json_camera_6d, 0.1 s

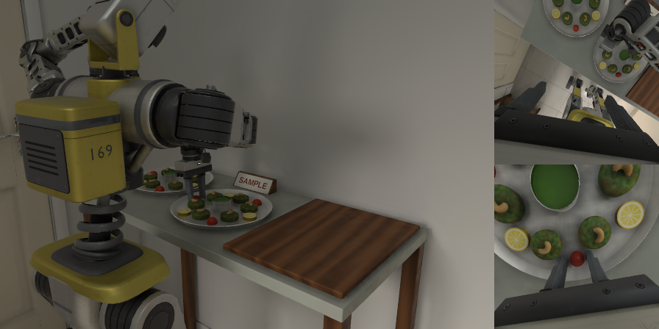R -157 100 1287, 8 98 20, -66 20 -72, 36. L -338 -167 1086, 6 92 40, 92 10 -37, 110. Base. Camera 462, 0 -96 -27
{"right": {"position": [-0.157, 0.100, 1.287], "rotation": [0.747, 0.076, -0.660, -0.660, 0.199, -0.724], "gripper": 0.036}, "left": {"position": [-0.338, -0.167, 1.086], "rotation": [0.382, -0.389, 0.839, 0.922, 0.101, -0.373], "gripper": 0.110}, "base": [0.000, 0.000, 0.000]}

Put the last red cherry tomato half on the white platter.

{"right": {"position": [-0.157, 0.087, 1.283], "rotation": [0.748, 0.074, -0.659, -0.659, 0.199, -0.725], "gripper": 0.043}, "left": {"position": [-0.338, -0.167, 1.085], "rotation": [0.382, -0.388, 0.839, 0.922, 0.101, -0.373], "gripper": 0.110}, "base": [0.000, 0.000, 0.000]}
